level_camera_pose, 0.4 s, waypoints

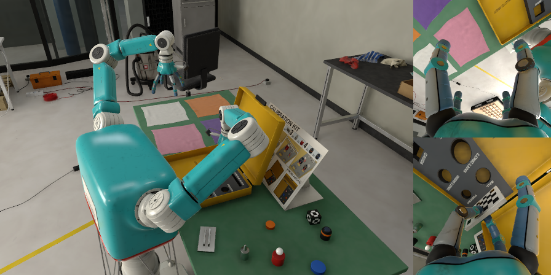R 81 799 1028, -1 100 0, 93 0 36, 2, tips 0 -8 122, 75 0 122, 0 8 122, -75 0 122. L -177 595 1288, 0 100 0, 52 0 -86, 126, tips 0 73 123, 73 0 123, 0 -73 123, -73 0 123. Base. Camera 952, 0 56 83, 100 1 0
R520700507499600500593500536002t500500500i500500500m500500500r500500500 L456649572500600500552500414126t500500500i500500500m500500500r500500500 B500500500

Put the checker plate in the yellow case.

R521700507499600500594501535000t500513492m500482488 B502500502
